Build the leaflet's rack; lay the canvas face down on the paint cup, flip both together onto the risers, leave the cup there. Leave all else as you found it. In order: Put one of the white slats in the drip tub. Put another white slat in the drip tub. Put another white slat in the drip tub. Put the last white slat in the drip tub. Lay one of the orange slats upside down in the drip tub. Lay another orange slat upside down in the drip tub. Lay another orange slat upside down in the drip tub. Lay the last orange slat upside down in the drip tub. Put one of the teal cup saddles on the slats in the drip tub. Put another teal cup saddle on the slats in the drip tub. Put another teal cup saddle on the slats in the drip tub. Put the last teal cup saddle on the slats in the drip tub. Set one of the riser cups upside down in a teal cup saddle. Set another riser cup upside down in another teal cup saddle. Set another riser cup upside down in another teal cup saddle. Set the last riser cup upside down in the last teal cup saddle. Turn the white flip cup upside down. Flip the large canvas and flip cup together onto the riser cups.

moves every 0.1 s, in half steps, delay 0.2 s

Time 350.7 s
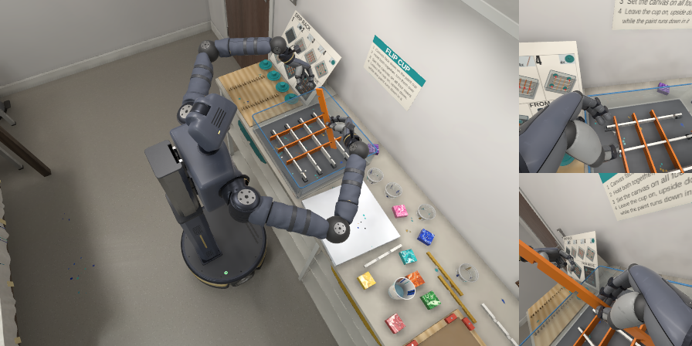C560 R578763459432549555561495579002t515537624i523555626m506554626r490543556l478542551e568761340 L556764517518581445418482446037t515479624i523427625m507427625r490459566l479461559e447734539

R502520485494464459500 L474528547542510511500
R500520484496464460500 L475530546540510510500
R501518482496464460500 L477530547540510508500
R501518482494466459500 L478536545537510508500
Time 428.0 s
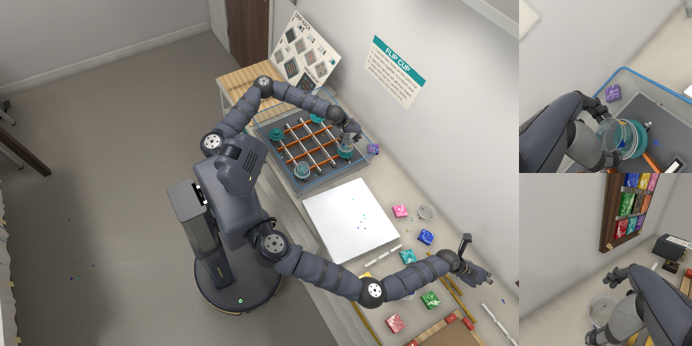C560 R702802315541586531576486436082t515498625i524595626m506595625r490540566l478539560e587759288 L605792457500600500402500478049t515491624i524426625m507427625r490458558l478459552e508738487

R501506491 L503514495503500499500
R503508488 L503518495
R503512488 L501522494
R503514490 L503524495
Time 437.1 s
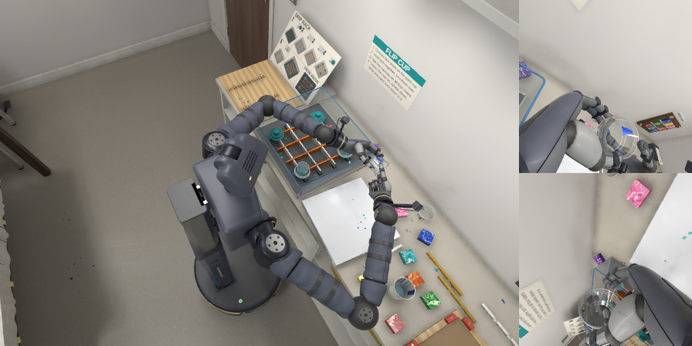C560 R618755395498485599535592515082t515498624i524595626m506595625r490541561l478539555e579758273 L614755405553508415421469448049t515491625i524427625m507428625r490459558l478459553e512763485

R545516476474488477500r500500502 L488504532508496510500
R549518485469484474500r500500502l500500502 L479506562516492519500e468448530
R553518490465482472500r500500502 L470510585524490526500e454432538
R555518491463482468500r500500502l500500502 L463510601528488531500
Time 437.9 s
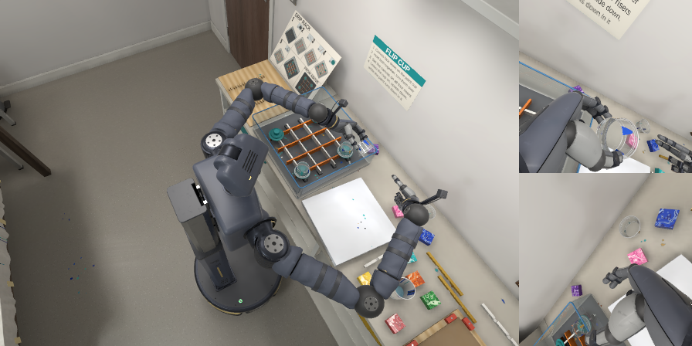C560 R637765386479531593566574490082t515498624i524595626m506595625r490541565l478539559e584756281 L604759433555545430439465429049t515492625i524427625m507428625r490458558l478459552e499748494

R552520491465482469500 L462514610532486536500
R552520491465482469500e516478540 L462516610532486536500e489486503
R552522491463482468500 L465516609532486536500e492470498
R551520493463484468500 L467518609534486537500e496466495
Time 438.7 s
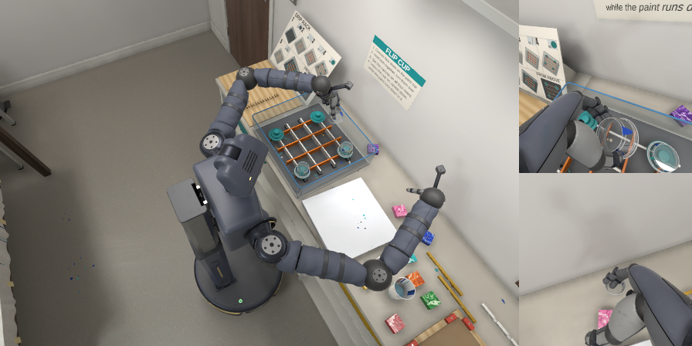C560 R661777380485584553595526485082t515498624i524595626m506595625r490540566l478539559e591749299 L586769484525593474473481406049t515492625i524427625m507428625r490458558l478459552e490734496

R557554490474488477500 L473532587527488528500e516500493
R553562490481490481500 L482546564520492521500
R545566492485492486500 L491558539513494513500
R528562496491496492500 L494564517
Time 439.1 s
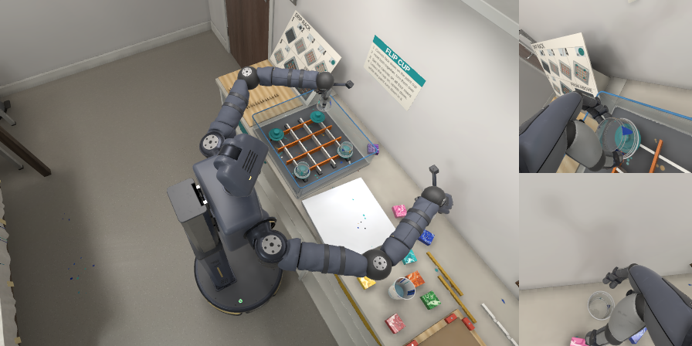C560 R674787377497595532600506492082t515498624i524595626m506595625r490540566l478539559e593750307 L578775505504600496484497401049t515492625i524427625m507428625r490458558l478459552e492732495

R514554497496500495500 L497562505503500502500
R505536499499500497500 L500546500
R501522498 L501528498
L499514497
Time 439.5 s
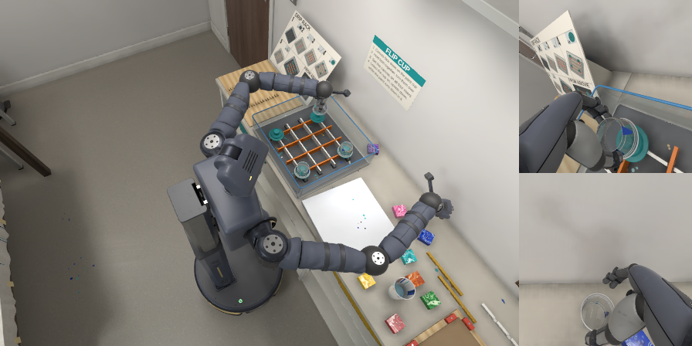C560 R680800376501597526600500495082t515498624i524595626m506595625r490540566l478539559e593755311 L577789509499600501486501401049t515492625i524427625m507428625r490458558l478459552e493738495

R500502500
hold
hold
R501504498 L499502502i499503500r500499500
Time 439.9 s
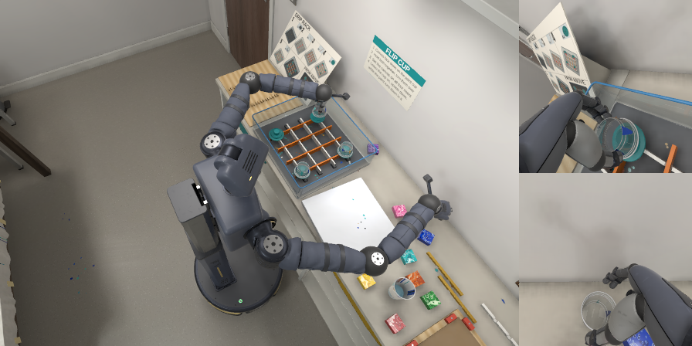C560 R680802376501596526600500495082t515498624i524595626m506595625r490540566l478539559e593757312 L577791509500600501486501401049t515492625i524427625m507428625r490458558l478459552e493740496

R500508496 L499508502499500502500
R500516496 L499516502497500505500
R502522497 L501522503497500505500e509500496
R502526497 L501526503497500505500
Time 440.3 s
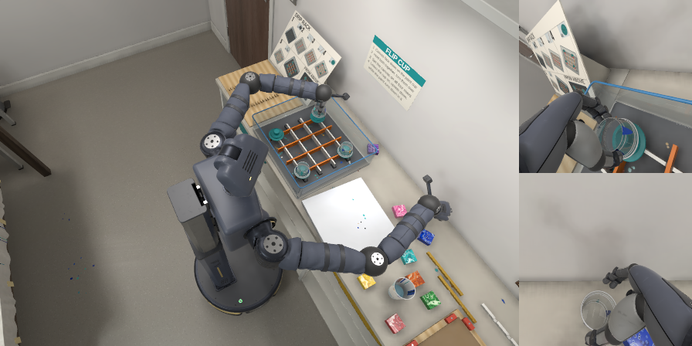C560 R680803376501596526600500495082t515498624i524595626m506595625r490540566l478539559e593757311 L577792509499600500486500401049t515491625i524427626m507428625r490458558l478459552e494740496

R501524498498500499500t500504500i500497500m500496500 L500526500498500503500
R500518500t500505500m500495500 L497522501
R499510502t500505500i500497500m500495500 L499516502
Rt500505500i500497500m500495500 L500512500
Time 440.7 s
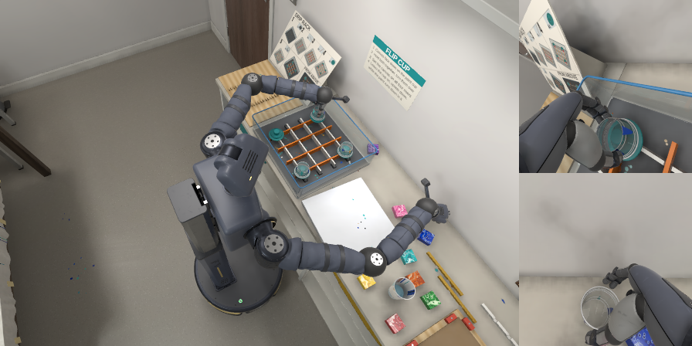C560 R681809375502597526600500495078t515500624i524593626m506593625r490540566l478539559e593760312 L577798509495600498486498401049t515491625i524427626m507428625r490458558l478459552e495741495

Rt500505500i500496500m500495500 L500508500
Rt500505500m500495500
Rt500504500i500496500m500495500
Rt500504500i500496500m500495500
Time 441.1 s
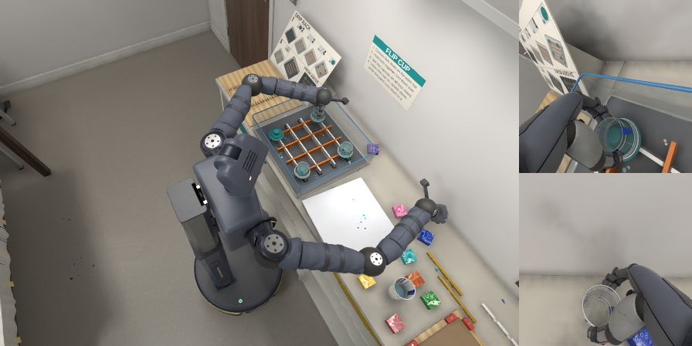C560 R681810375502597526600500495067t515506624i524589626m506587625r490540566l478539559e593760312 L577800510495600498486498401049t515491625i524427626m507428625r490458558l478459552e495743495

R500500500t500504500m500499500 Lt499492500
Rt499499500i500496500
Ri500496500m500501500
Rt500502500i500501500m500499500
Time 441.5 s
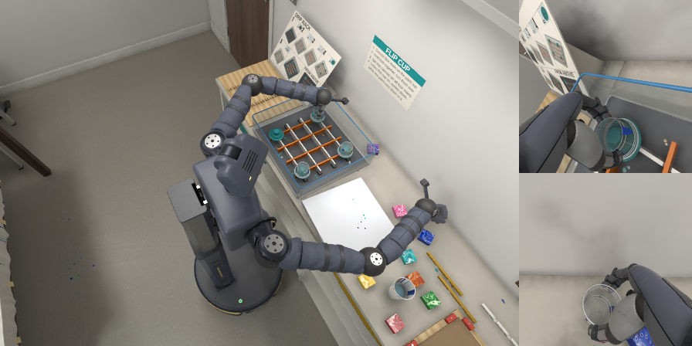C560 R681810375502597526600500495061t516509624i524585626m506584625r490540566l478539559e593760312 L577800510495600498486498401049t515491625i524427626m507428625r490458558l478459552e495743495

Rt501509500i500501500m500497500r500501498l500500499
Rt501510500i500499500m500496500r500500497l501500497
Ri500497500m500496499r500500497
R500498500t500506500i500496500m500495499r500500497 Lt500494500i500502500m500503499
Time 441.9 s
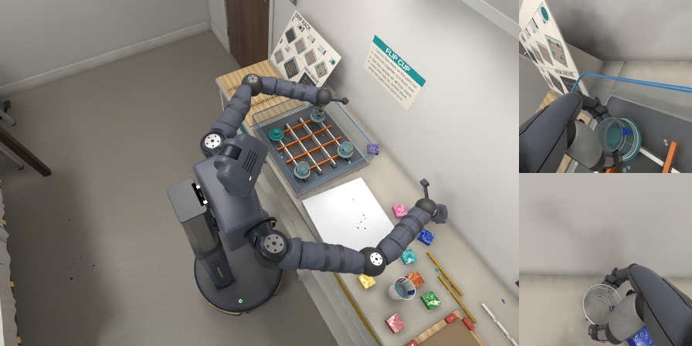C560 R681810375502597526600500495060t515510625i524586626m506584626r490540565l478539559e593760312 L577800510495600498486498401049t515492625i524427626m507428625r490458558l478459552e495743495

R500492500r500500497l500500498 L500498500t500498500i500501500m500501500
R500484500r500500497l500500498 Lt500501500i500499500m500499500
R498466499r500500497l500500498 L498496499t500502500i500498500m500498500
R498448499502502501500l500501498e504470498 Lt500503500i500496500m500497500
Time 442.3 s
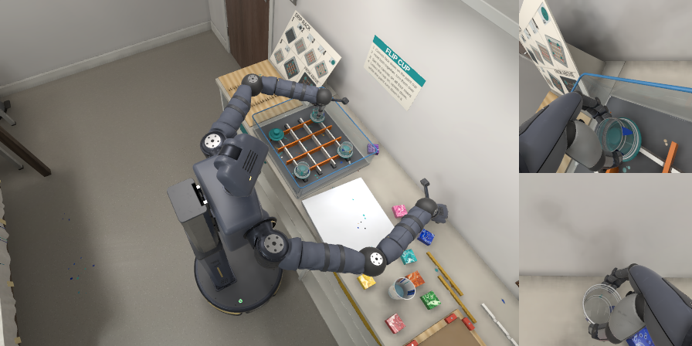C560 R681809375502597526600500495059t515510625i524584626m506583625r490540561l479540556e593760312 L577800510495600498486498401050t515492625i524426626m507427625r490458558l478459552e495743495

R495428501504502505500 L500496500t500504500i500496500m500496500
R489414503507504509500r500501499l500501498 L500496500t500506500i500488500m500487500r500502503l501502502
R483408506512508514500 L500492500t500502500r500502504l501502503
R475408511519510523500 L500484500t500499500r500503504l501502503
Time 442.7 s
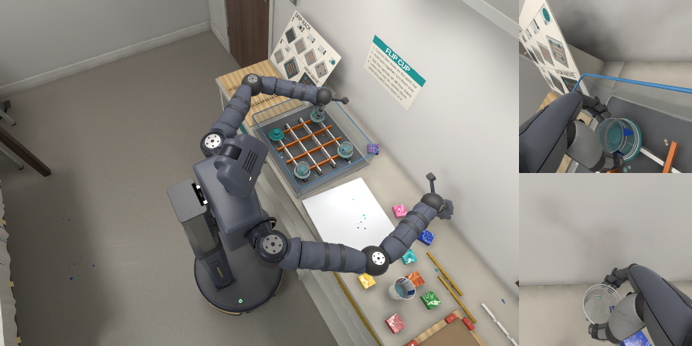C560 R680796376500596528600502494058t515510625i524584626m506583625r490540559l478540553e593755311 L577800510495600498486498401059t515496625i524422626m507423626r490458558l478459552e495742495

R464414513525512529500i499497500r500501499 L498464499497502498500t500496500r500502503l500500505
R455426517527514533500 L498444499492502493500r500500502l500500503
R443444522529516534500e497478486 L499430490488504488500r500500502l500500503
R432460527528516535500 L503424476483508482500
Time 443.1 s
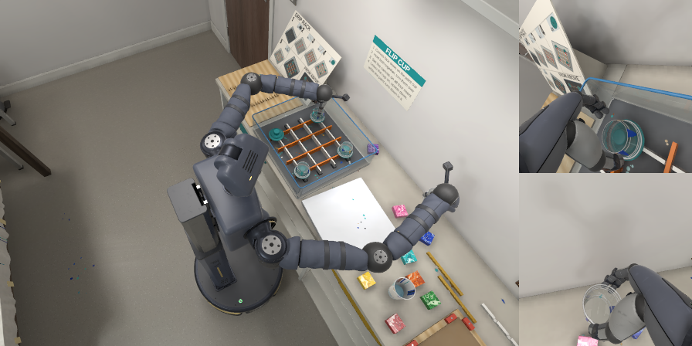C560 R673776379486589543597522487058t515510625i524584626m506583625r490541558l478541552e593747312 L577794510497600496485496401068t515496625i524413626m507413625r490461563l479461557e494741495

R427472528529516536500 L509432454478510475500r500500502e469480509
R422480533531516537500 L514446429475512471500
R420484531531516537500 L520458409472512469500r500499501
R419486533531516537500 L522466401470512468500r500499501
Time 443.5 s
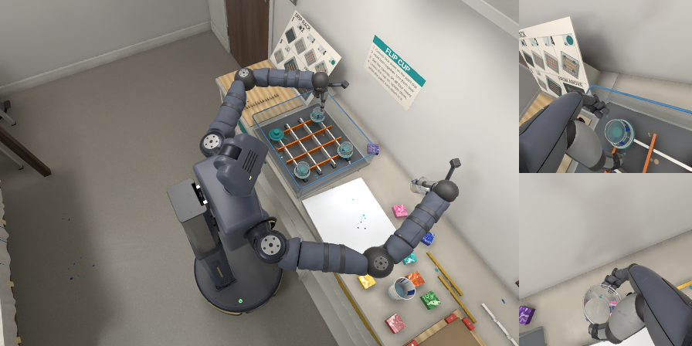C560 R657767386471571564585550483058t515510625i523584626m506583625r490542558l478541552e593745308 L579779501512598482478485404067t515495625i524412626m507412625r490461565l479461559e488736497

R418484535531516537500 L521470403468514467500
R418484535532516536500 L519472406467516466500e476512509
R417484534532516536500 L518474408466516463500
R417486534531516537500e488522465 L517474410464514462500
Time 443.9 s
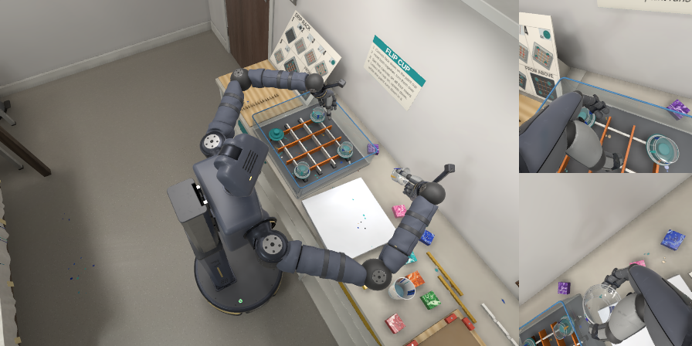C560 R639762394464544582566574488058t515510625i523584626m506583625r490542558l478541552e591750300 L585770479532585459463472412067t515495625i524412626m507412625r490460566l479461559e484738499

R417486534531516537500 L519476411464514462500
R418486535529516536500 L519476411464516462500
R422486533529516534500 L520476409464516462500
R430488530526514530500 L521476410465516461500
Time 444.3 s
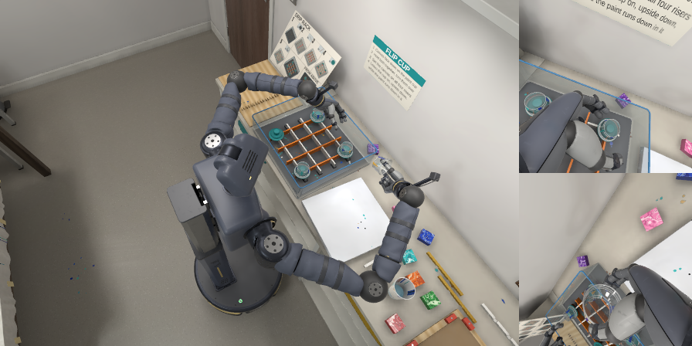C560 R620757402468514594542591501058t515510625i523584626m506583625r490542558l478541552e589755292 L589764458547560435444464426067t515494625i524412626m507412625r490460566l479461559e480743501

R449490523519510523500 L523478411467514462500e515536498
R468494514512506514500 L523480416468514464500
R485498505 L524484426471514471500
L523486439475510476500
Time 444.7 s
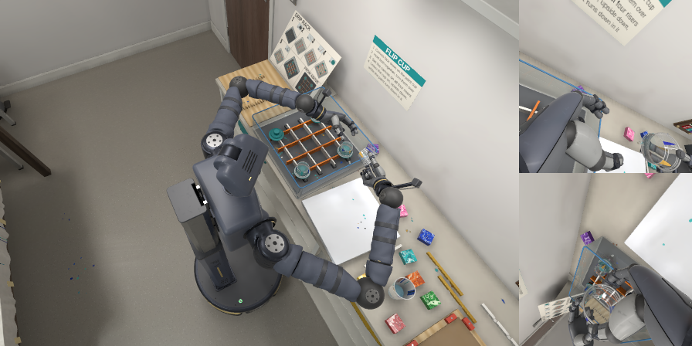C560 R607754408476493597524596513058t515510625i523584626m506583625r490542558l478541552e587760288 L594757437551527418426466442067t515494625i524412626m507412625r490460566l479461559e482751501

R500500500 L518490459483506482500
L512494477490504489500
L505496491
R500500500502500501500
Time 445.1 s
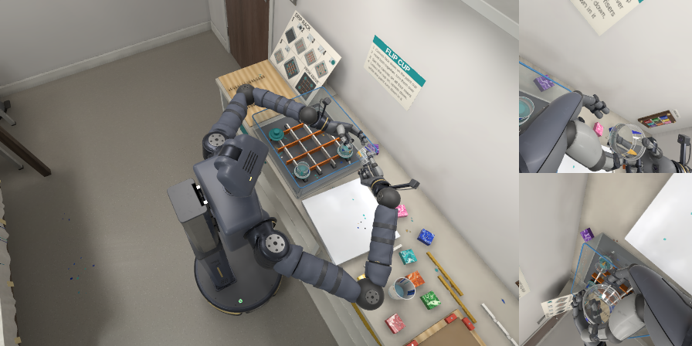C560 R606754408477491597523596515058t515510625i523584626m506583625r490542558l478541552e586761287 L599753425547505412417470453067t515494625i524412626m507412625r490460566l479461559e489760498

hold
R500500500500500500500
L501500498
L501502494
L504502489501498498500
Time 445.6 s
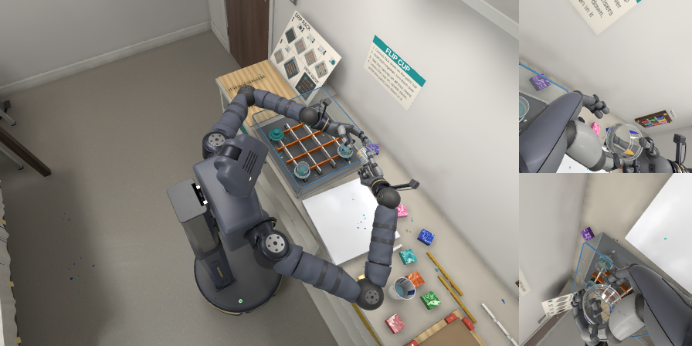C560 R606754408477490597522596515058t515510625i523584626m506583625r490542558l478541552e586761287 L599753425547504412416471454067t515494625i524412626m507412625r490460566l479461559e490761498

L507502481
L511504474500498500500
L514502473500498500500
L513502478t500498500i500503500m500504500e521506489
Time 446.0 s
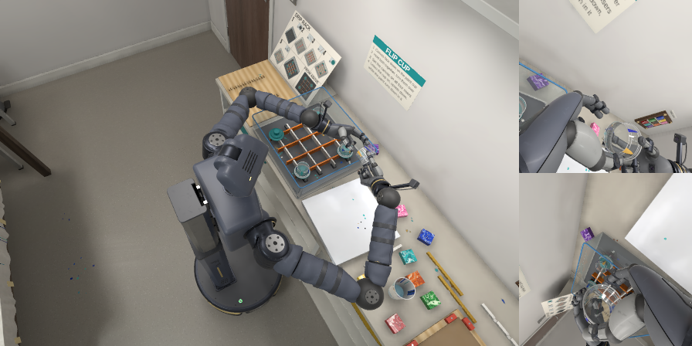C560 R606754408477490597522596515058t515510625i523584626m506583625r490542558l478541552e586761287 L600754422548504412416471453067t515494625i524412626m507412625r490460566l479461559e492763496

L508500484m500505500e514502492
L503500490t500497500i500503500m500505500e511502493
Li500504500m500505500e504502498
L501500498t500497500i500504500m500505500
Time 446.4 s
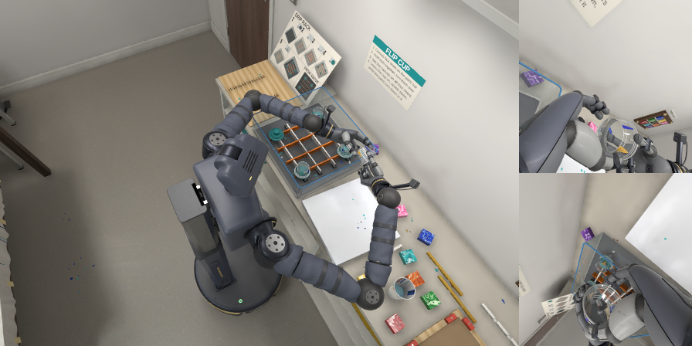C560 R606754408477490597522596515058t515510625i523584626m506583625r490542558l478541552e586760287 L603754417549504413417471452063t515493625i524415626m507416625r490460566l479461559e497765494

Lt500502500i500504500m500505500
Li500504500m500505500
Li500505500m500506500
Lt500502500i500505500m500505500
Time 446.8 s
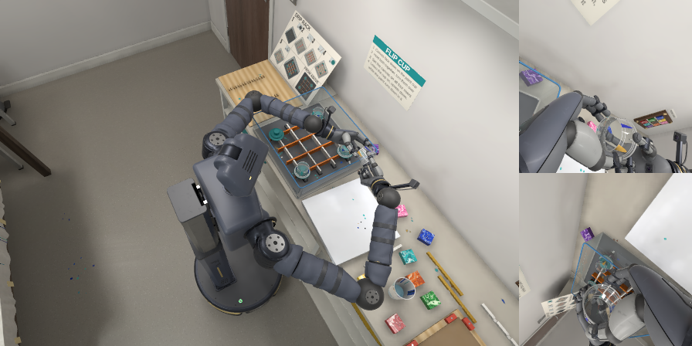C560 R606754408477490597522596515058t515510625i523584626m506583625r490542558l478541552e586760287 L603754417549504413417471452057t515492625i524419626m507422626r490460566l479461559e497765493

Li500506500m500506500
Li500506500m499500500
Lt501501500i500506500m500499500
Li500502499m500502499
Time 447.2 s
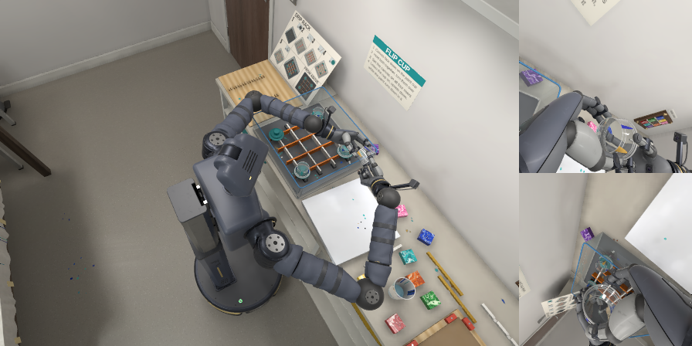C560 R606754408477490597522596515058t515510625i523584626m506583625r490542558l478541552e586760287 L603754417549504413417471452054t514495625i524425626m507427626r490460566l479461559e497765493

Lt501496500i500503499m500505499r500500499l500500499
Lt500493500i499504499m500506499r500500497l501500497
Rt500505500i501499500m500498500
Rt500502500i500499500m500499500 Lt500494500i499505499r500500497l501499497
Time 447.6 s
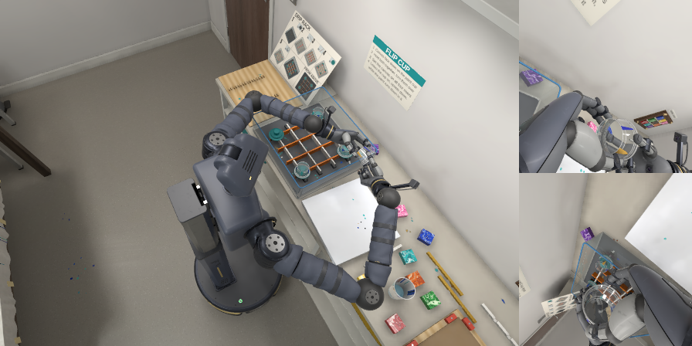C560 R606754408477490597522596515058t515510625i523584626m506583625r490542558l478541552e586760287 L603754417549504413417471452052t515495625i524428625m506429625r490460566l479461559e497765493

R501500498t500499500i500501500m500501500 Lr500500497l500500498
Rt500498500i499503500m500502500 Ll500500498
R502500497t500497500i500504500m500504500 Lr500500497l500500498
Rt500496500i500505500m500505500
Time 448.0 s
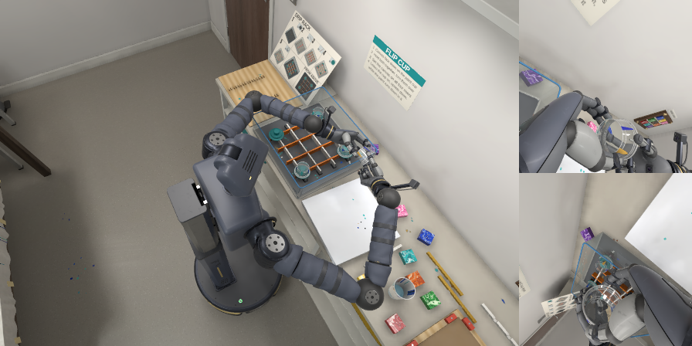C560 R606754408477490597522596515061t515508625i524584626m506584625r490542558l478541552e586760287 L603754417549504413417471452050t515494625i523429625m507430625r491460561l479461555e497765493

R500500496t501491500i500509500m500510500r500499503l500499503
R503500490r500497503 Lt500493500i500503500r499499499l500499499
R506500483t500496500i500503500m500504500r500499506
R511502467499498495500t500496500i500503500m500504500l501498503
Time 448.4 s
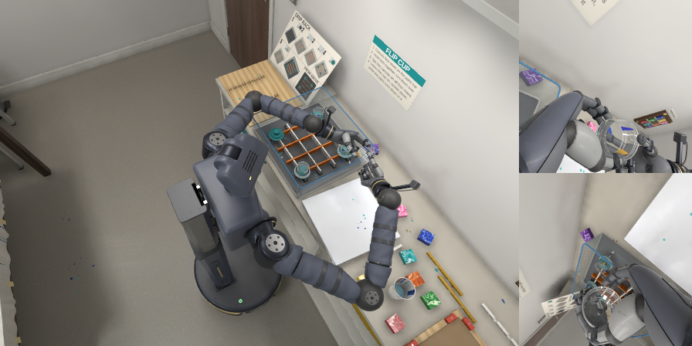C560 R607754407477490597522596515076t515502625i523593626m506592625r490541559l478540554e586761286 L603754417549504413417471452050t515495625i523429625m506430625r491460559l479461553e497765493

R514506453497492489500l501498503 L497500501r500499499l500499499
R520508440495486481500r500500502 L488502509506502501500
R521510431493480473500l500500502 L476504521515504502500
R519512430492474467500r500500501 L456506539527510502500
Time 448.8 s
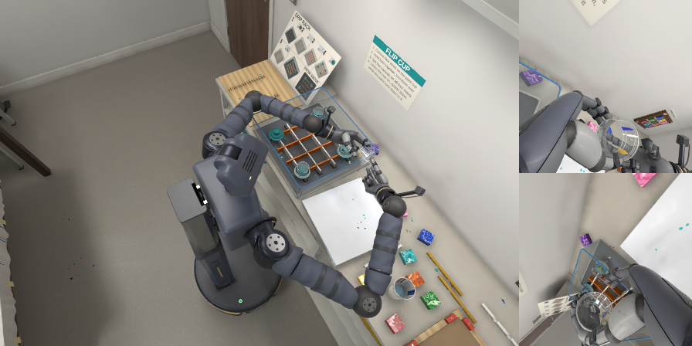C560 R609755399472493596527595515085t515496625i523597626m506597625r490540564l479538557e584761282 L602754417548505413417472452050t515494625i524429626m507430625r490459558l478459552e497765494

R517512429490470462500l500501501 L438512553537514504500
R517512429490470459500l500501501 L426514565544516505500
R518514427490470459500 L419514568547520507500
R518512427489470461500e484490476 L417514569550520507500
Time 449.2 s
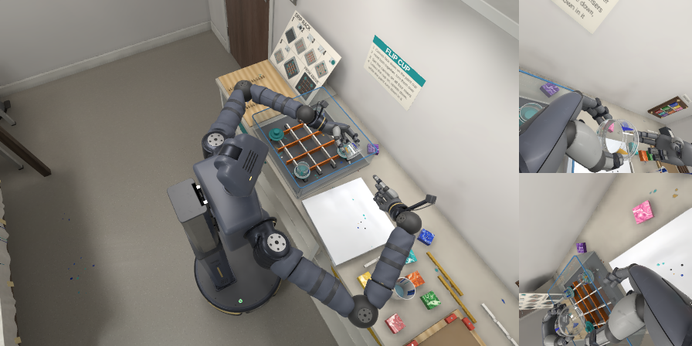C560 R613758382454509588549586516086t515496625i523597626m506597625r490540566l479538559e579761275 L591757426541526413414480453050t515494625i524429626m507430625r490459558l478459552e486755499

R517512429489470461500e486486480 L416516566550520507500e414478511
R517512429490470459500 L416518566550520507500
R517512429490468459500 L416518566551522508500
R516514428490468459500 L416518566551522508500
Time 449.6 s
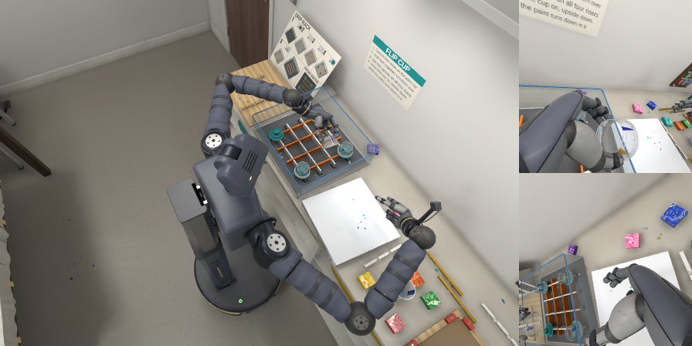C560 R617762366442532575568569524086t515496625i523597626m506597625r490540566l479539559e576759270 L572762442528558423408492461050t515494625i524429626m507430625r490459558l478459552e467748503

R516514428490470459500 L419518565550520507500
R516512428490470459500 L416518566550520507500
R513512428489470461500 L416520566551520508500
R513514428489470461500 L416520566551518508500
